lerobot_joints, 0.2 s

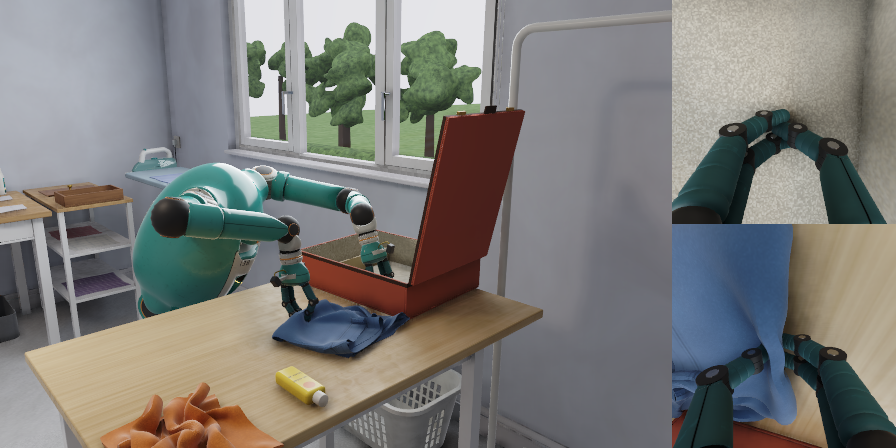R joints 97 99 -75 131 -97 72 75, 430 -321 27, 16 -5 -99, -95 28 -17, 2, tips 0 -20 144, 12 0 145, -12 -1 144. L joints 105 31 -65 83 -116 79 -45, 598 -64 18, 32 -18 -93, -49 -87 0, 0, tips 0 -5 139, 12 -2 145, -12 11 137. Torso joints 356. Base. Camera 909 -1606 624, -27 93 -25, 96 28 -1
{"right_j1.pos": 97.1, "right_j2.pos": 99.3, "right_j3.pos": -74.6, "right_j4.pos": 131.2, "right_j5.pos": -96.7, "right_j6.pos": 72.5, "right_j7.pos": 74.9, "right_grip.pos": 2, "right_thumb_x.pos": 0.0, "right_thumb_y.pos": -19.9, "right_thumb_z.pos": 144.4, "right_index_x.pos": 11.5, "right_index_y.pos": 0.1, "right_index_z.pos": 144.8, "right_middle_x.pos": -11.5, "right_middle_y.pos": -0.8, "right_middle_z.pos": 144.3, "left_j1.pos": 105.0, "left_j2.pos": 30.7, "left_j3.pos": -65.4, "left_j4.pos": 83.1, "left_j5.pos": -116.4, "left_j6.pos": 79.1, "left_j7.pos": -45.3, "left_grip.pos": 0, "left_thumb_x.pos": 0.0, "left_thumb_y.pos": -4.7, "left_thumb_z.pos": 139.1, "left_index_x.pos": 11.5, "left_index_y.pos": -1.9, "left_index_z.pos": 145.0, "left_middle_x.pos": -11.5, "left_middle_y.pos": 10.5, "left_middle_z.pos": 136.8, "t1.pos": 355.7, "forward.pos": 0.0, "left.pos": 0.0, "turn_left.pos": 0.0}

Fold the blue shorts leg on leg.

{"right_j1.pos": 97.1, "right_j2.pos": 99.1, "right_j3.pos": -74.4, "right_j4.pos": 131.7, "right_j5.pos": -96.4, "right_j6.pos": 73.1, "right_j7.pos": 75.8, "right_grip.pos": 0, "right_thumb_x.pos": 0.0, "right_thumb_y.pos": 6.3, "right_thumb_z.pos": 131.9, "right_index_x.pos": 11.5, "right_index_y.pos": -17.9, "right_index_z.pos": 134.6, "right_middle_x.pos": -11.5, "right_middle_y.pos": -17.4, "right_middle_z.pos": 134.8, "left_j1.pos": 103.7, "left_j2.pos": 30.1, "left_j3.pos": -66.6, "left_j4.pos": 81.8, "left_j5.pos": -117.1, "left_j6.pos": 78.2, "left_j7.pos": -45.7, "left_grip.pos": 0, "left_thumb_x.pos": 0.0, "left_thumb_y.pos": -0.7, "left_thumb_z.pos": 143.1, "left_index_x.pos": 11.5, "left_index_y.pos": -0.9, "left_index_z.pos": 145.0, "left_middle_x.pos": -11.5, "left_middle_y.pos": 0.5, "left_middle_z.pos": 144.8, "t1.pos": 355.0, "forward.pos": 0.0, "left.pos": 0.0, "turn_left.pos": 0.0}
